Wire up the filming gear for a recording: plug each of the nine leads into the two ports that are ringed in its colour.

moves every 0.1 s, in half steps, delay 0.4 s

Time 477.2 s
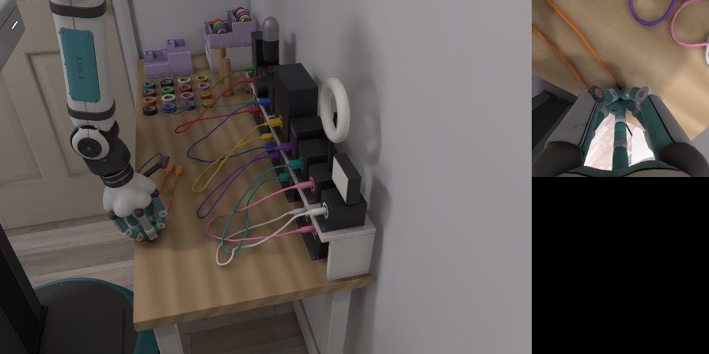C538 R436669422520598505492507401008t500487647i512496647m507510647r494509647l489497647e428507416

R504494504
R505484510
R503474511501496499500r500501501l501499500
R502468510503490497500m500499500r502496499l503498499
R500466508505482494500r502495498l504497499
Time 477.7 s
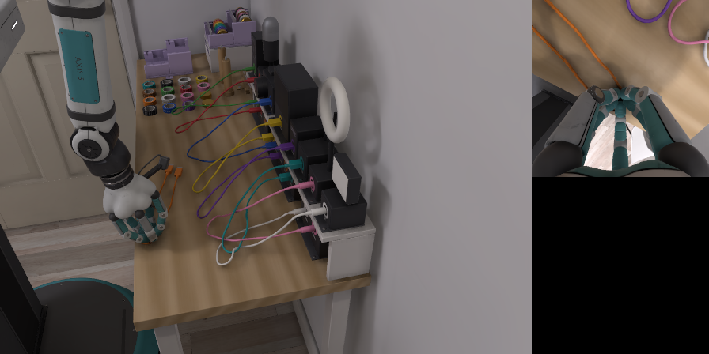C538 R436669422520598505491507401009t500488647i512496647m507510647r492511647l487498647e428506417

R502466510508474494500t500499500i501500500m501500500r501497498l501498499
R502470515508470494500t500496499i504499499m503503499r498502498l497498499
R503476521510470492500t500492499i507498499m505506499r496506499l493497499
R504482525510470492500i507498500m505507500r496506500l493498500
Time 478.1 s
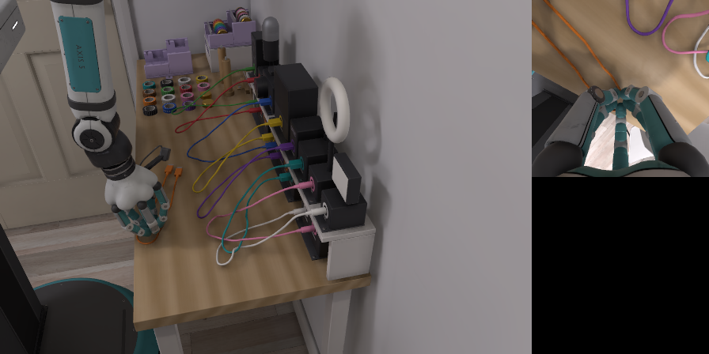C538 R437664424521597508497508400010t500488647i512496647m507510647r492512648l487497647e426500418

R503488530510470492500t500495500
R504492531510470492500r498502500
R504494531510470492500m500501500
R504494531510470492500
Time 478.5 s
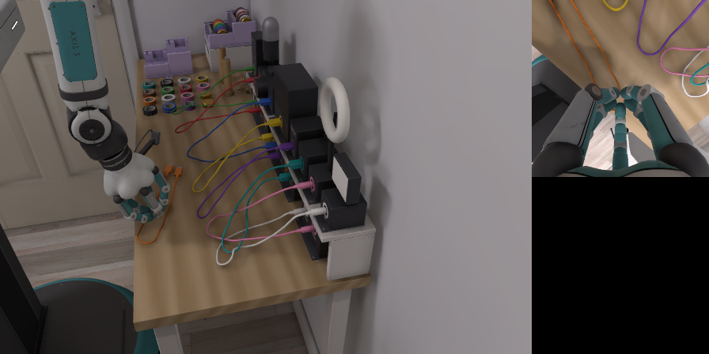C538 R438658428523595519520514403018t500482646i516495646m510513646r490514646l484495646e423496417

R503494532510470492500
R503494532510470492500
R503494532508470494500
R504494531508470494500
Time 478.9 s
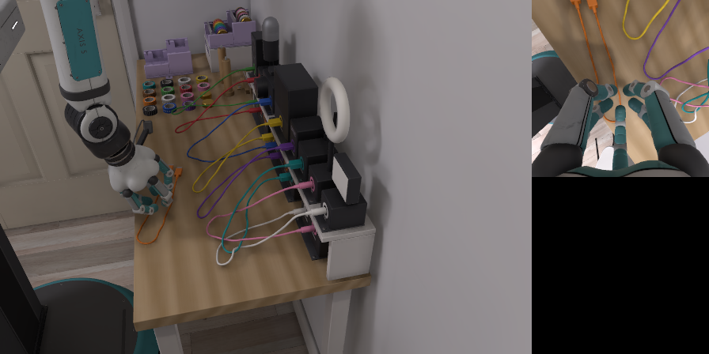C538 R439656436523592531542519411026t500479646i520494647m512517647r488517646l481494647e423496417

R503496532510472492500
R503498532510472492500
R503500532510470492500
R502502534510470492500
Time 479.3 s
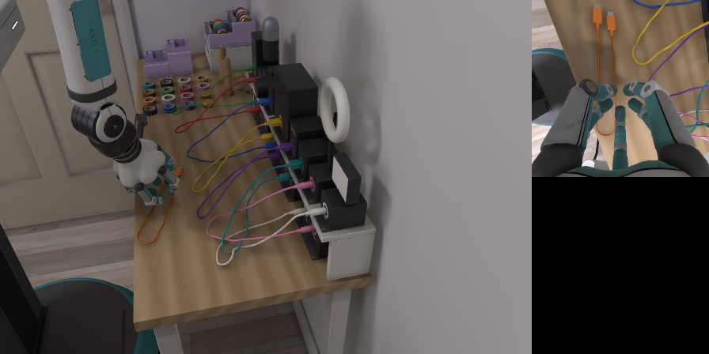C538 R441655443519589541563521425026t500479646i520494647m512517647r488517646l480494647e424497419

R500504533510470492500
R499506531510470492500
R499510531510470492500
R499510531508470494500
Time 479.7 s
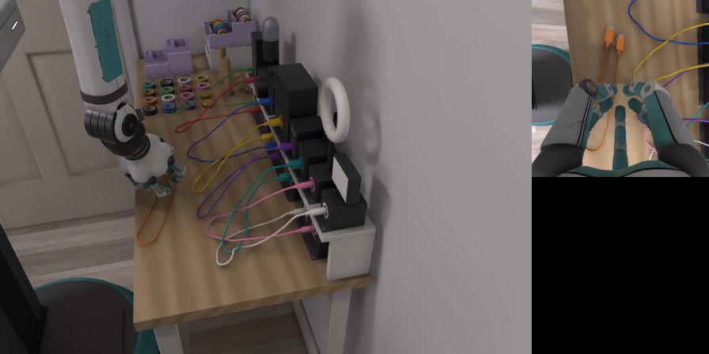C538 R441655451513585551579522443026t500479646i520494647m512517647r488517646l480494647e427500421

R499508528508474494500
R498504514506484497500
R497500503
hold
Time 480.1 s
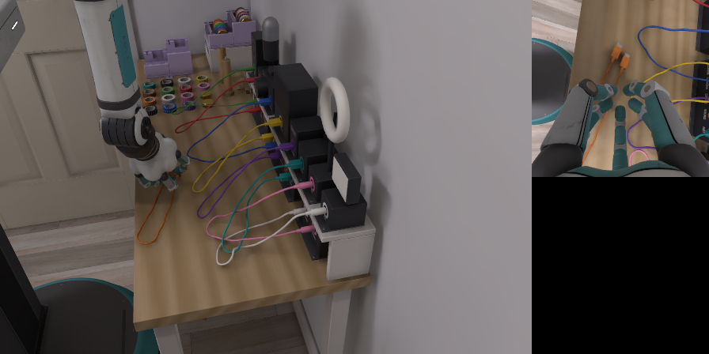C538 R441656457506581558590521461026t500479646i520494647m512517647r488517646l480494647e429504423

R497500500
hold
hold
hold
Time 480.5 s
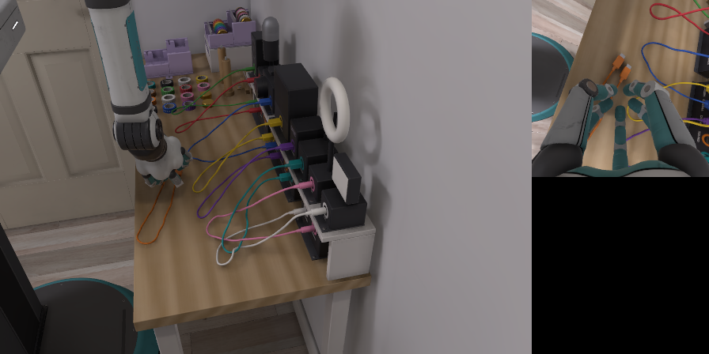C538 R441657461500579562594520474026t500479646i520494647m512517647r488517646l480494647e431507425

hold
hold
R499498501
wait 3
R499506516
R500514533
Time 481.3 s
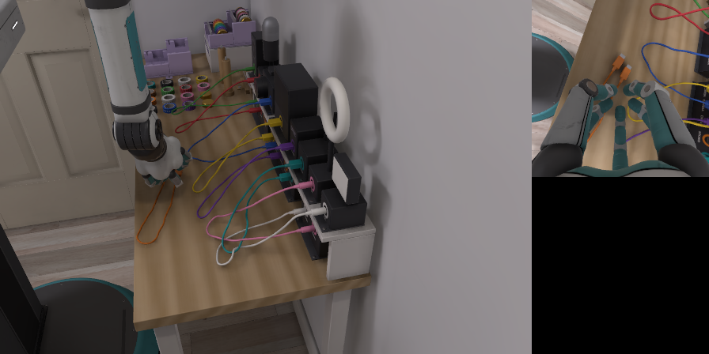C538 R441658462500579562594520474026t500479646i520494647m512517647r488517646l480494647e431507425

R501520544
R501522547500498497500
R499524543
R500526533
R498526520
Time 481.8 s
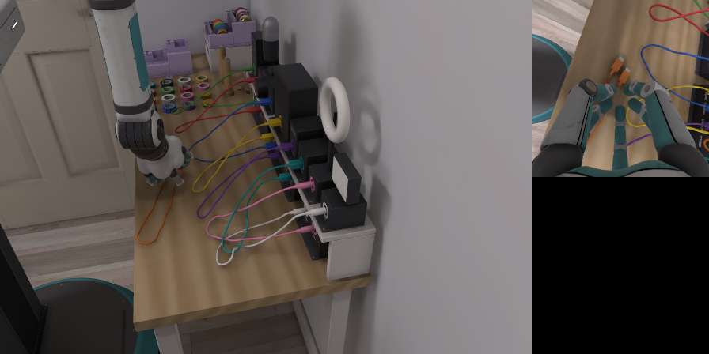C538 R441659465500579562594520474026t500479646i520494647m512517647r488517646l480494647e432508428

R498520511
R499514504
R500508500t500501500i498500500m499499500r501499500l501500500
R499506499i497501499m499498499r501499500l502501500
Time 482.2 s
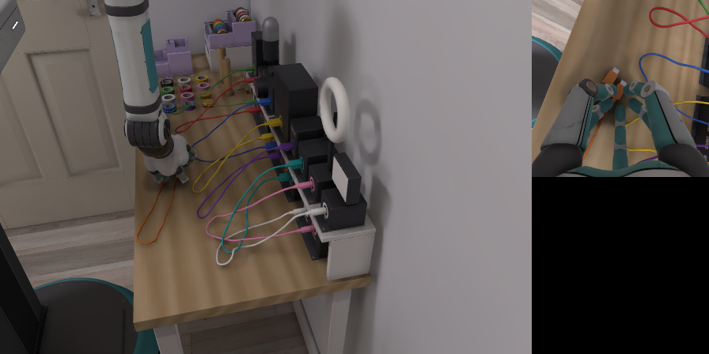C538 R442666475500579561595519475026t500479646i520494647m512517647r488517646l480494647e436515437

R497506497t500504498i493502496m496494497r502496498l505503498
R497506497t500505498i492503496m495493496r502495498l505503497
R497506497t500503499i495502498m497496498r500497499l502502499
R498506496t500503499i497501499m498497499r501497499l502502499
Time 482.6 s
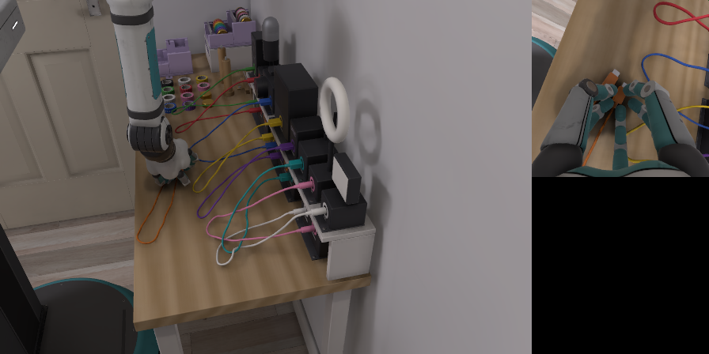C538 R442668476501579561595519475024t500479646i520494647m512517647r489516645l483493646e436517438

R501506496t500503499i498501499l502502499
Rm499498499
R499504499i498501499l502502499
R499502499l500502500
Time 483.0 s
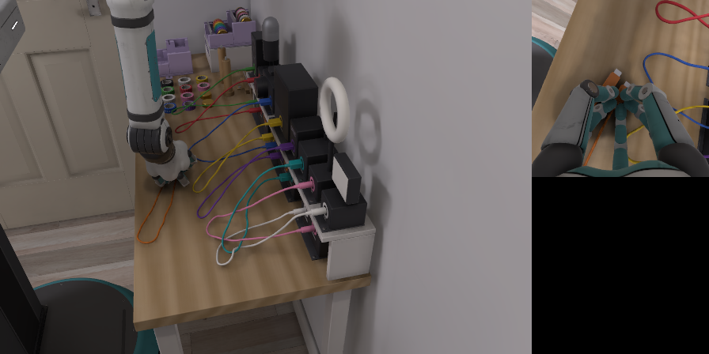C538 R441669476500579562595519475014t500483645i512496643m508511643r492512644l487495644e437518437

Ri499501500
hold
hold
Rl500503500
